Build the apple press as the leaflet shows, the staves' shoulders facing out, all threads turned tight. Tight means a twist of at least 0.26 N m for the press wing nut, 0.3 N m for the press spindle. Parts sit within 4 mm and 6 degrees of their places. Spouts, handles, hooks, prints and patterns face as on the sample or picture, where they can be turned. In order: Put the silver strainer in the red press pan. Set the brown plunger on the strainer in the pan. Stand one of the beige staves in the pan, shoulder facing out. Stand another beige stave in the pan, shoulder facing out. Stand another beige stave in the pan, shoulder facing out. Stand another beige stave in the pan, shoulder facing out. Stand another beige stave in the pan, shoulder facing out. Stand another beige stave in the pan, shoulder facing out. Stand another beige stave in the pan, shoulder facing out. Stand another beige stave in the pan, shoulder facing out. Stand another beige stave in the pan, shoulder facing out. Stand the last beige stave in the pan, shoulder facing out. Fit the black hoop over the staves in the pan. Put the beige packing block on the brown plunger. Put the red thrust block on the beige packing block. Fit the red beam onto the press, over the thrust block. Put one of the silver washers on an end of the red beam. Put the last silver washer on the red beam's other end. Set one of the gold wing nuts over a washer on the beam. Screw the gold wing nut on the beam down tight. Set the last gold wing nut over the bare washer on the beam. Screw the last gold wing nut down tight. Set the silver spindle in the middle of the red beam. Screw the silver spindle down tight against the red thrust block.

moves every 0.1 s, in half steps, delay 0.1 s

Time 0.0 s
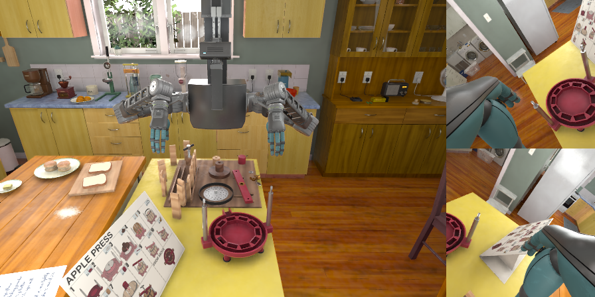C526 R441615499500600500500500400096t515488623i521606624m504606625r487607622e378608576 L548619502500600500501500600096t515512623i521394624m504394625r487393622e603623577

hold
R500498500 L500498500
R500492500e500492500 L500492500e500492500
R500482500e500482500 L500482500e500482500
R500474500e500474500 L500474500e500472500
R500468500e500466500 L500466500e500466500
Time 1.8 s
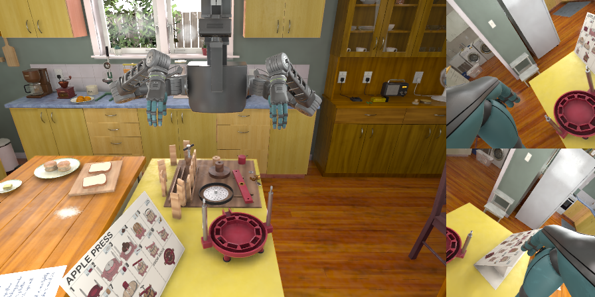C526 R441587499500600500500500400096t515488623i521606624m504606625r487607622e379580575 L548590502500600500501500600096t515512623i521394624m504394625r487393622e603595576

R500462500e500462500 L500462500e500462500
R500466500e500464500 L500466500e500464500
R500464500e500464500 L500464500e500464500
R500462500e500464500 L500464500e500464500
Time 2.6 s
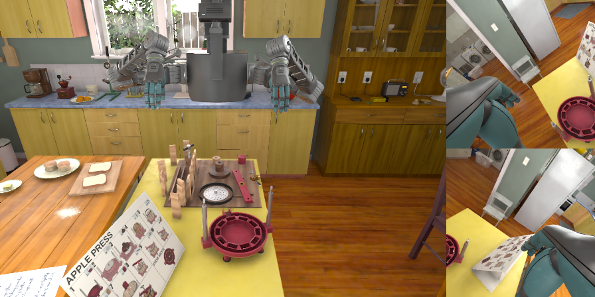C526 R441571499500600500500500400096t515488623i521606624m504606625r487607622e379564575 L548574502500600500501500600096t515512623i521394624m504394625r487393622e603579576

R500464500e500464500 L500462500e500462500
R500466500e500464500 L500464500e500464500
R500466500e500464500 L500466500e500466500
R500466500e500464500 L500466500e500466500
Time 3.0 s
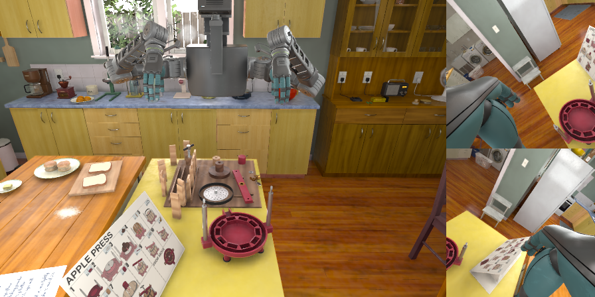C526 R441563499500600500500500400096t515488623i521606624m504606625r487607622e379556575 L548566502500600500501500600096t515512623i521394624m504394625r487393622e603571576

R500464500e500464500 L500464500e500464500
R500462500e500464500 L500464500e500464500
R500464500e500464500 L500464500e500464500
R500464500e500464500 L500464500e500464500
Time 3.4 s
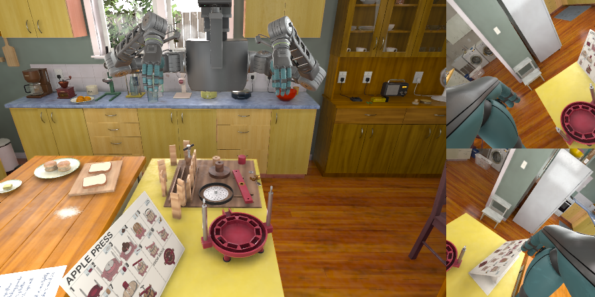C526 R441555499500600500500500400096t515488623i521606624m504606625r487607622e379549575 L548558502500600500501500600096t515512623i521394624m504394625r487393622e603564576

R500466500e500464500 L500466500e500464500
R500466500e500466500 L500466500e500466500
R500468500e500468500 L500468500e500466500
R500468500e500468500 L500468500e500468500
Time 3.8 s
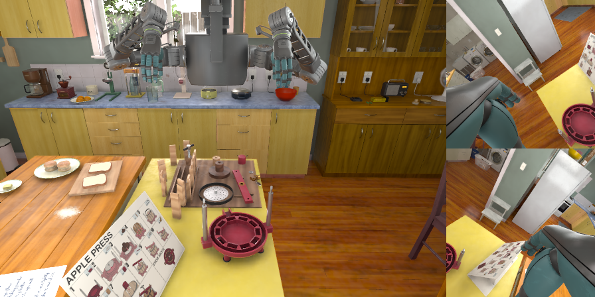C526 R441548499500600500500500400096t515488623i521606624m504606625r487607622e379541575 L548551502500600500501500600096t515512623i521394624m504394625r487393622e603556576

R500474500e498470500 L500474500e502470502
R500482500e496476502 L500482500e502476504
hold
R500498500
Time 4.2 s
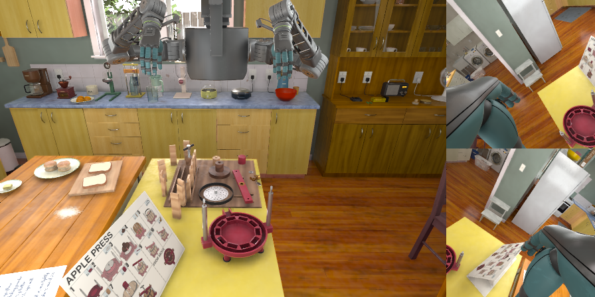C526 R441542499500600500500500400096t515488623i521606624m504606625r487607622e378535576 L548545502500600500501500600096t515512623i521394624m504394625r487393622e603550576

hold
hold
hold
hold
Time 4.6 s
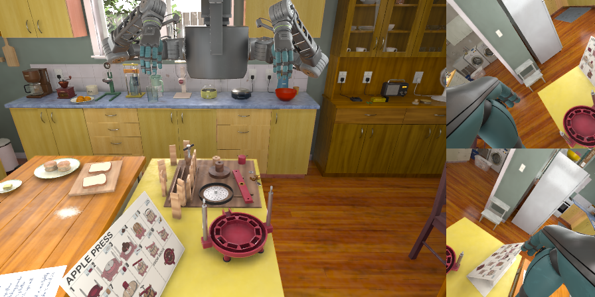C526 R441542499500600500500500400096t515488623i521606624m504606625r487607622e378534576 L548545502500600500501500600096t515512623i521394624m504394625r487393622e603550577

B501500496
B502500487
B503500474
B504500462
B506500451
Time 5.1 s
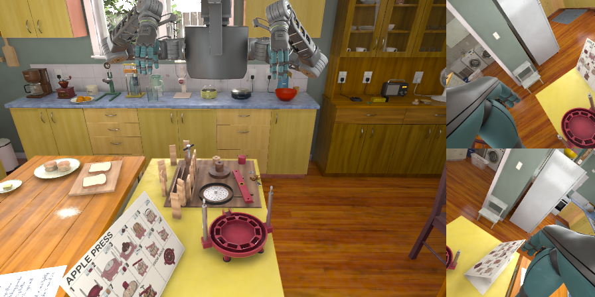C526 R435542500500600500496500400096t515488623i521606624m504606625r487607622e376534579 L543545499500600500504500600096t515512623i521394624m504394625r487393622e601550572

R500500500 B508501442
B509501434
B510501428
B510502424
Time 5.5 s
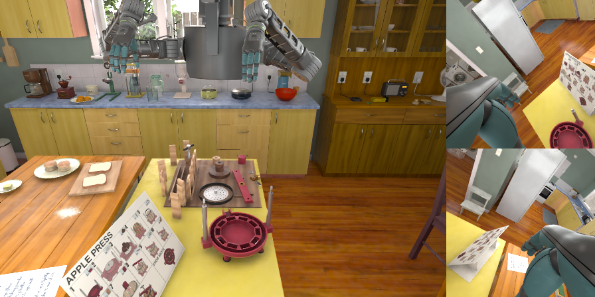C526 R411542508500600500479500402096t515488623i521606624m504606625r487607622e365534596 L517545489500600500521500598096t515512623i521394624m504394625r487393622e586550551

B510503423
B510503423
B510503424
B509504428
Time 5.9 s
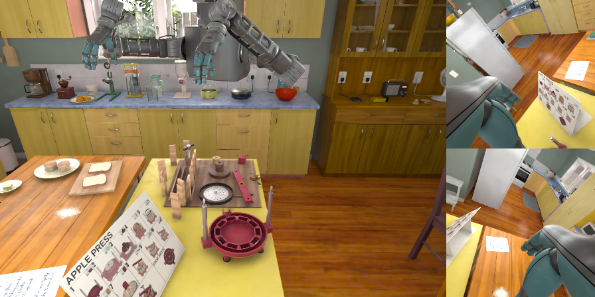C526 R382542526500600500458500409096t515488623i521606624m504606625r487607622e357534622 L480545483500600500543500590096t515512623i521394624m504394625r487393622e562550527

B507505434
B506504442
B505503451
B504503462
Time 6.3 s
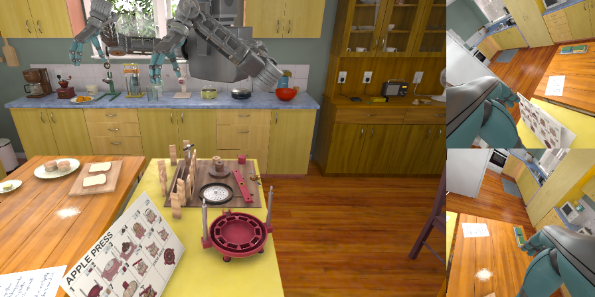C526 R361542546500600500440500420096t515488623i521606624m504606625r487607622e356534645 L449545484500600500560500580096t515512623i521394624m504394625r487393622e538550512

B503502474
B502501486
hold
hold
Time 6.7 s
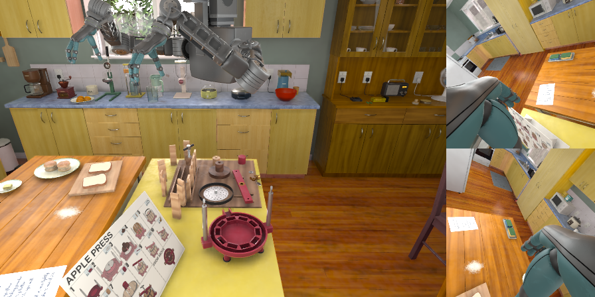C526 R353542556500600500434500425096t515488623i521606624m504606625r487607622e357534655 L436545487500600500567500574096t515512623i521394624m504394625r487393622e526550506

hold
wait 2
Lr500502500
Li501500500m501500500r500520501
Li502500500r501551487
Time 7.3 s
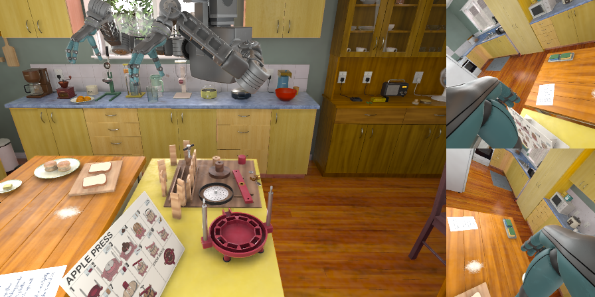C526 R353542556500600500434500425096t515488623i521606624m504606625r487607622e357534655 L436545487500600500567500575096t515512623i521394624m504394625r487394622e527550506

Li502500500m502500500r502561457
Lr502540448
Lr502514464
hold
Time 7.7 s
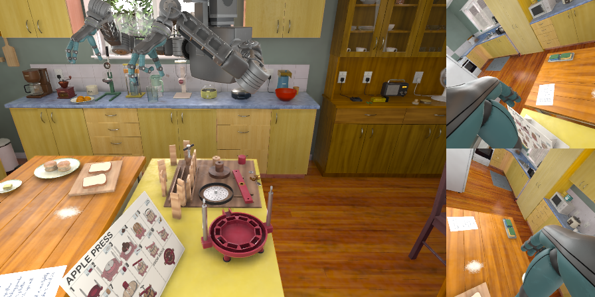C526 R353542556500600500434500425096t515488623i521606624m504606625r487607622e357534655 L436545487500600500567500575096t515512623i523395624m506394625r489459582e527550506

Lr500500494
L500502500
L504510504500498500500
L508522509500494500500t500495501i500507501m500506500
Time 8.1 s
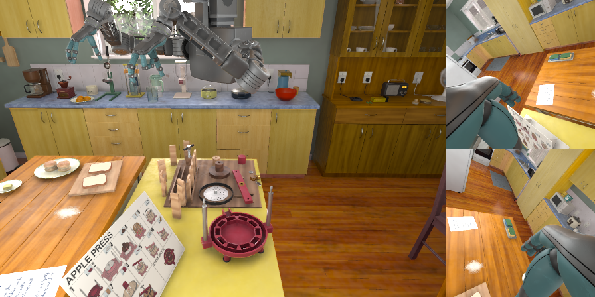C526 R353542556500600500434500425096t515488623i521606624m504606625r487607622e357534655 L436545487500600500567500574096t515512623i523394624m506394625r490460567e527550506

L515542516500488500500t500488501i500515501m500512500
L522560523500484500500t500487501i501514501m500512500
L528576529500482500500t500487500i501511500m500512500
L529582530500480500500t500488500i500511500m500512500
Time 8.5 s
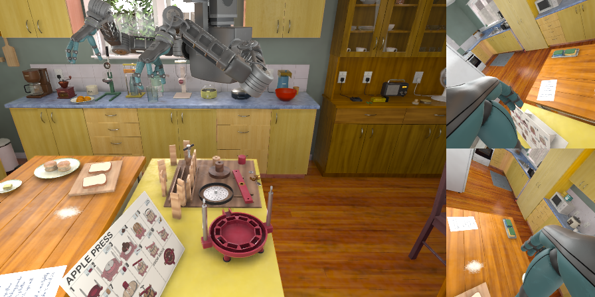C526 R353542556500600500434500425096t515488623i521606624m504606625r487607622e357534655 L439554490500600500561500580080t515501624i523408626m506405625r490460566e531554507

L531584532500478500500t500487500i500511500m500512500
L531582532501478499500t500488500i500511500m500512500
L531584532501478499500t500489500i500512500m500512500
L531584532500478500500t500490500i500506500m500512500
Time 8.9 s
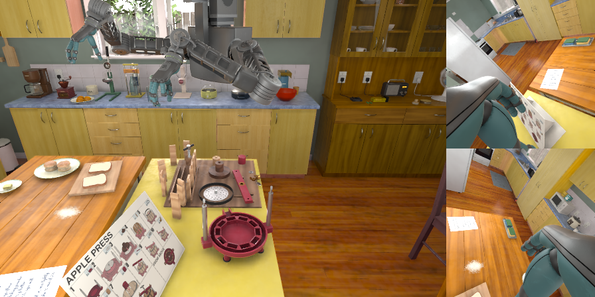C526 R353542556500600500434500425096t515488623i521606624m504606625r487607622e357534655 L445572497500600500547500588050t515486624i524422626m506420625r490460566e540562509

L531584532500480500500t500492500i500506500m500505500e535522513
L531582532500480500500t500497500m500504500
L531582532500478500500t500501500i500502500m500501500
L531586532501478499500t500495499i499504499m500505499r500500499
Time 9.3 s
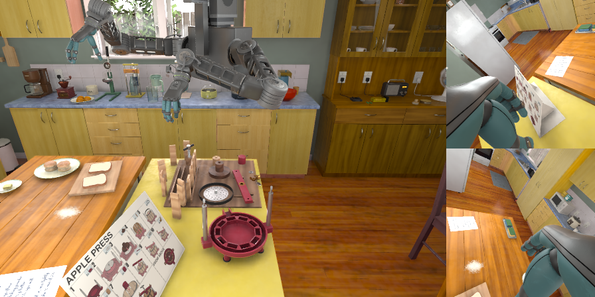C526 R353542556500600500434500425096t515488623i521606624m504606625r487607622e357534655 L452590503499600500533500594031t515476624i524431626m506430625r490460566e548568512

L531584532501478499500t500500499i500501500m500501500r501500500
L531582532499480499500t500495499i500503499m500502499
L531582532499480499500t500501500i500499500m500499500r500500501
L532586530500478500500t500500501e515526519
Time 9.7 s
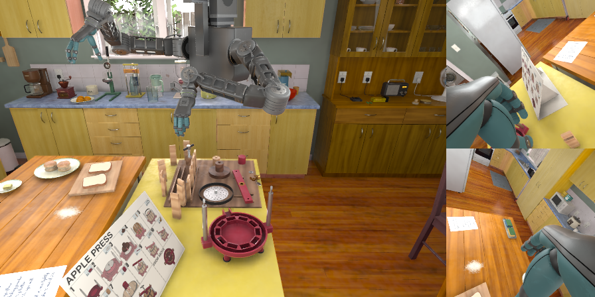C526 R353542556500600500434500425096t515488623i521606624m504606625r487607622e357534655 L459608510500600500517500599026t515474624i524433625m506433625r491460566e552574516

L532586533500478500500e514526520
L532586533500478500500e512528521
L531584532500478500500
L531582532500478500500
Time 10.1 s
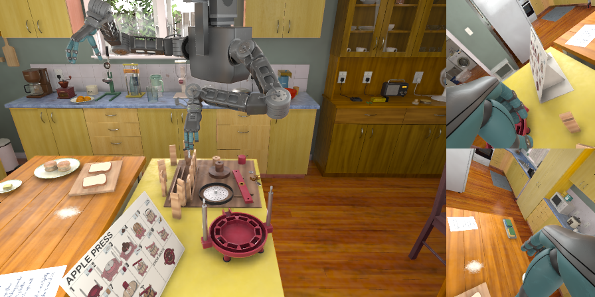C526 R353542556500600500434500425096t515488623i521606624m504606625r487607622e357534655 L466626517500600500501500600027t515474624i523432625m506432625r490460566e555580521

L531582532500480500500
L531584532500480500500
L532584530500478500500
L531582532500478500500e500530525
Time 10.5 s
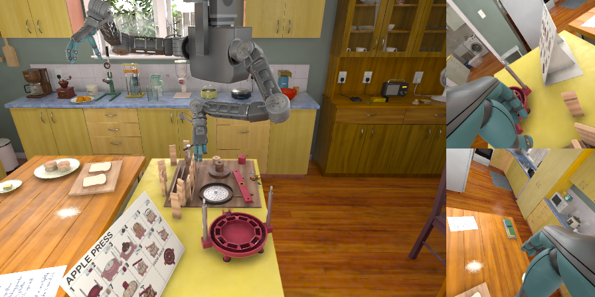C526 R353542556500600500434500425096t515488623i521606624m504606625r487607622e357534655 L472644524500600500485500599027t515474625i523432625m506432625r490460566e557587527

L531584532500478500500e500528525
L531584532500478500500e500530528
L531584532500480500500
L529582530500480500500
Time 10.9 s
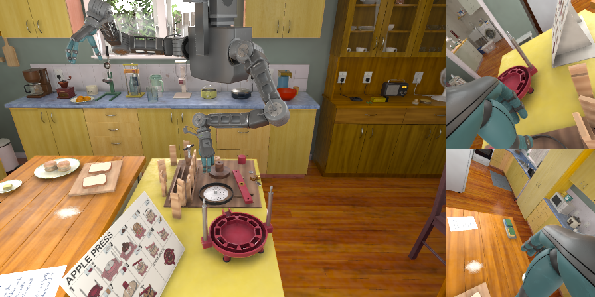C526 R353542556500600500434500425096t515488623i521606624m504606625r487607622e357534655 L479662531500600500468500595027t515474625i523432625m506432625r490460566e557594533

L531582532500478500500
L531582532500478500500
L531576529500480500500e492526530
L526566524500482500500
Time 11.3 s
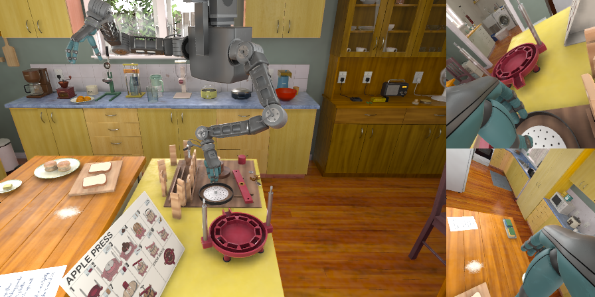C526 R353542556500600500434500425096t515488623i521606624m504606625r487607622e357534655 L486680538500600500454500589027t515474625i523432625m506432625r490460566e557601540

L518548519500488500500
L511530511500492500500
L504514504
hold
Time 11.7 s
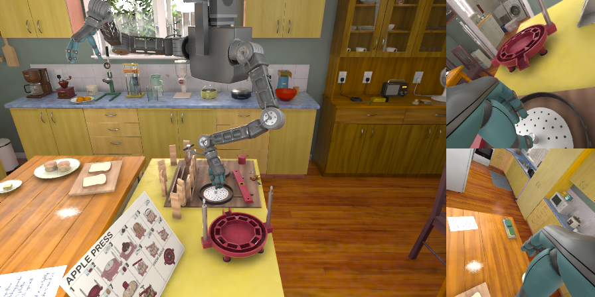C526 R353542556500600500434500425096t515488623i521606624m504606625r487607622e357534655 L490691542500600500445500583027t515474625i523432625m506432625r490460566e556605545

hold
hold
L500508503
L500518503
L500528506
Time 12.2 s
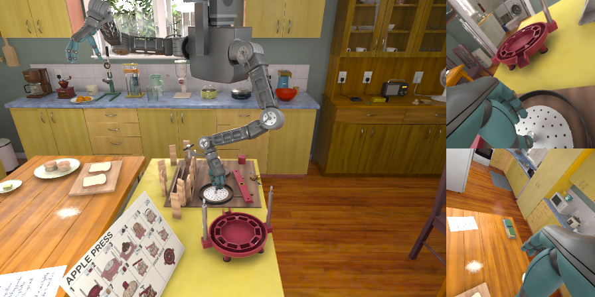C526 R353542556500600500434500425096t515488623i521606624m504606625r487607622e357534655 L490693542500600500445500583027t515474625i523432625m506432625r490460566e556605546

L499532504
L500528503
L501516501501502501500
L500506500
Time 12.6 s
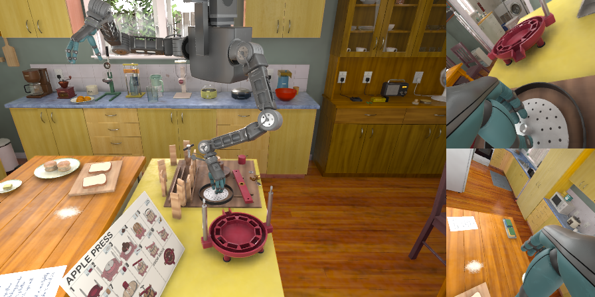C526 R353542556500600500434500425096t515488623i521606624m504606625r487607622e357534655 L490699543500600500445500583027t515474625i523432625m506432625r490460566e554607548

hold
L500500500
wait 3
Lt500494500i500504500m500504500
hold
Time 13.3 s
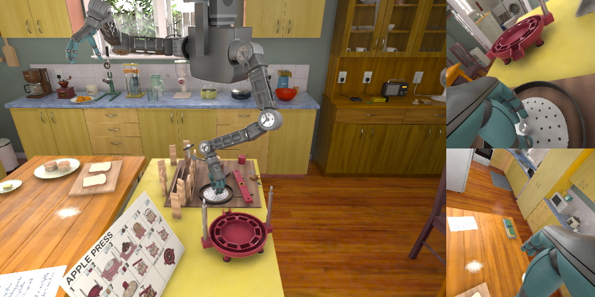C526 R353542556500600500434500425096t515488623i521606624m504606625r487607622e357534655 L490699543499600501445499584027t515474625i523432625m506432625r490460566e554607548

Lt500494500i500504500m500504500
Lt500495500i500504500m500504500
Lt500495500i500504500m500504500
Lt500495500i500505500m500504500
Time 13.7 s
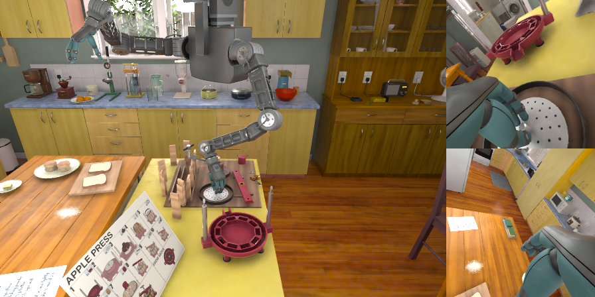C526 R353542556500600500434500425096t515488623i521606624m504606625r487607622e357534655 L490699543499600501445499584014t515467625i523438625m506438625r490460566e554607548

Lt500495500i500505500m500504500
Lt500499500i500505500m500504500
Li500500499m500502500
Lt500494498i500502499m500501499r500500499
Lt501488496i499504498m500502498r500500497
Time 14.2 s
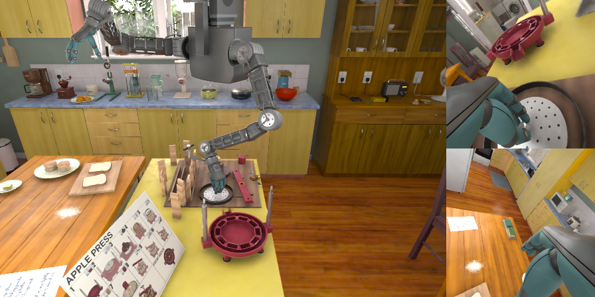C526 R353542556500600500434500425096t515488623i521606624m504606625r487607622e357534655 L490699543499600501445499584008t515465625i524442625m506442625r490460566e554607548

Lt501487496i499505499m500503498
L500498500t501491498r500500497
L500490497t501492498r500500497
L504478485r500500497
L510466465r500500497e516476473
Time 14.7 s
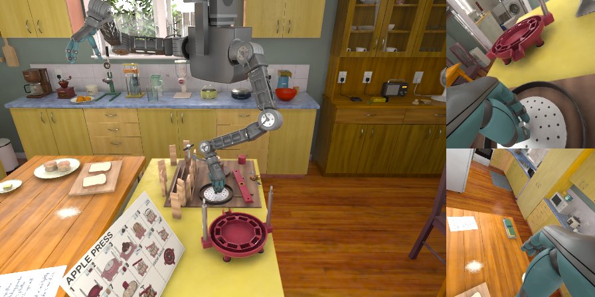C526 R353542556500600500434500425096t515488623i521606624m504606625r487607622e357534655 L490699543499600501445499584006t515462625i524441626m506441625r490460562e554607548

L518454438t501491497r500499497e525464462
L524444416t501490497i499506498m500504499r500499497e533454457
L530444404t501489496m500505498e537448455
L530446396i499507498r500499498e535444458
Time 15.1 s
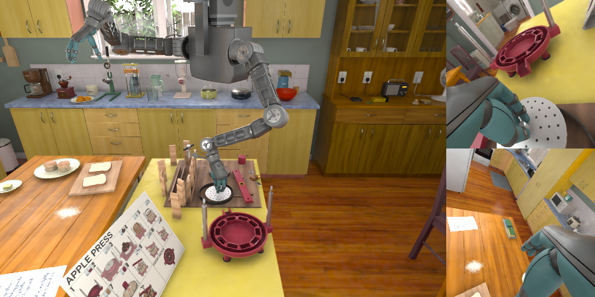C526 R353542556500600500434500425096t515488623i521606624m504606625r487607622e357534655 L494690531499600500445499584006t515462625i524442626m506441625r490459558e560600540

L533454390501500499500e529446464
L534468386r500499499e523452469
L536482382499498499500e517460475
L537490378e510466479
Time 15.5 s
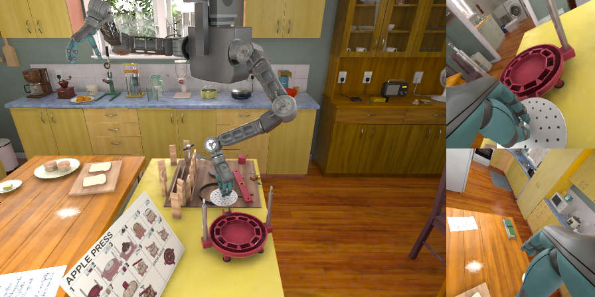C526 R353542556500600500434500425096t515488623i521606624m504606625r487607622e357534655 L500680508500600501445499584005t515462624i525442626m506441625r490458556e566588532

L539494373e505472482
L537496372e497478483
L537498380
L531500392
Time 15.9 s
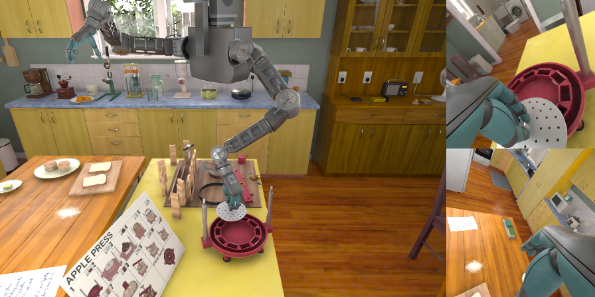C526 R353542556500600500434500425096t515488623i521606624m504606625r487607622e357534655 L509679481501600501445500583005t515462624i525442626m506441625r490458556e567582528

L527504416t502489496r500499500
L518504444
L510502470
L503502489
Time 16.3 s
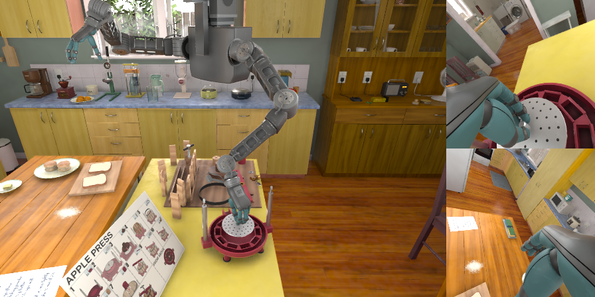C526 R353542556500600500434500425096t515488623i521606624m504606625r487607622e357534655 L514680462500600501445500583005t515462624i525442626m506441625r490457556e564582526

hold
hold
hold
L499508504497500500500
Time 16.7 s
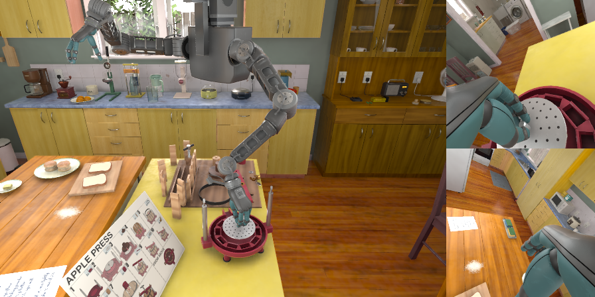C526 R353542556500600500434500425096t515488623i521606624m504606625r487607622e357534655 L515680461500600500445500583005t515462624i525442626m506441625r490457556e564582526

L497516508493500501500t503490497i498507497
L496522513492500500500
L496524510490500498500
L497524506
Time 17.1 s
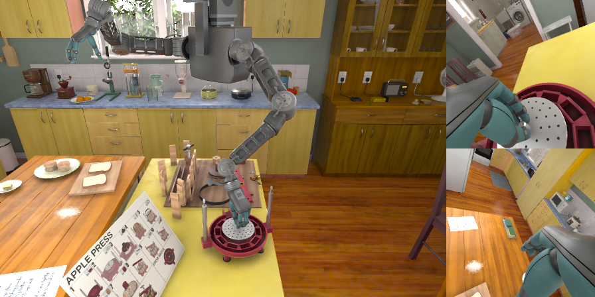C526 R353542556500600500434500425096t515488623i521606624m504606625r487607622e357534655 L514684462501600496445504583005t516462624i524442625m506442625r490457556e563584527

L500522503
L501520499
L499518499
L499518501
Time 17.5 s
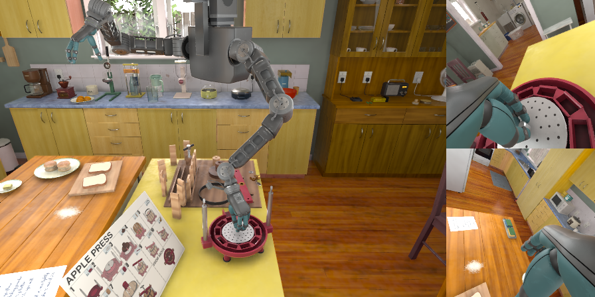C526 R353542556500600500434500425096t515488623i521606624m504606625r487607622e357534655 L514689463501600494445506583005t516462624i524442625m506442625r490457556e561588529

L500516500
L500514500
L500508500
L501502499
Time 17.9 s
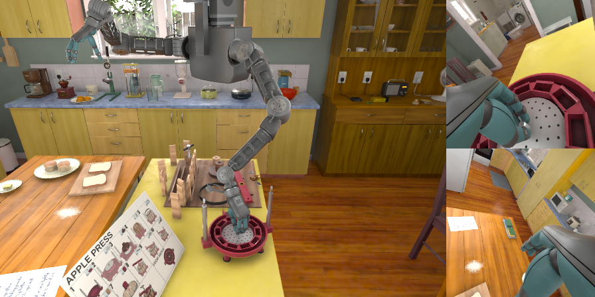C526 R353542556500600500434500425096t515488623i521606624m504606625r487607622e357534655 L514692463501600494445506583005t516462624i524442625m506442625r490457556e558590529

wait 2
Lt501492497i498505498m500503498
Lt500497499i499502499m500501499
Lt500501500i500499500m500499500
Lt500503500i501497500m500497500
Lt500505500i500495500m500495500
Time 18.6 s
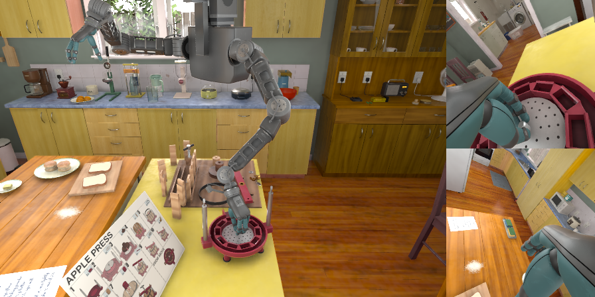C526 R353542556500600500434500425096t515488623i521606624m504606625r487607622e357534655 L514692463501600494445506583008t516464624i524441625m506441625r490457556e558590529

Lt500510500i500492500m500491501r500502504
Lt500507500i499495500m500495501r500501505
Li500498500r500501505
Lm500501500r500501505
